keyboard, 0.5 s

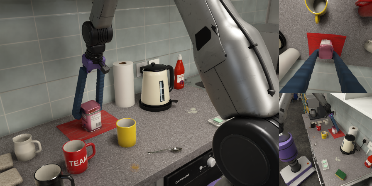R -258 497 1031, -26 91 34, -80 0 -60, 73. Camera 1489, -1 38 93, 100 3 0

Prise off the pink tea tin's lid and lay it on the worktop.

> f1 i5 j4 x6
